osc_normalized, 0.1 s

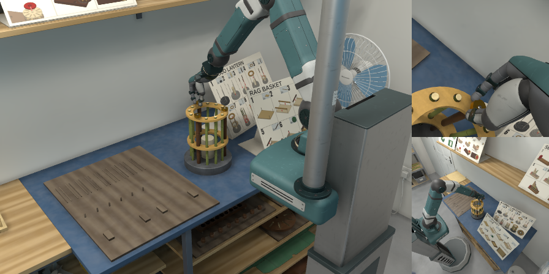R 627 -29 1095, 0 0 -100, 100 -8 0, 5, tips 14 32 124, 20 60 126, 6 45 70. Base. Camera -540 907 1764, 67 -56 -48, -65 -76 -2

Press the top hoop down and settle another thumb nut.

[0.002, -0.002, -0.002, 0.000, 0.000, 0.000, 0.81, -0.022, -0.065, 0.014, -0.001, 0.064, 0.018, 0.000, 0.000, 0.000, 0.000, 0.000, 0.000]
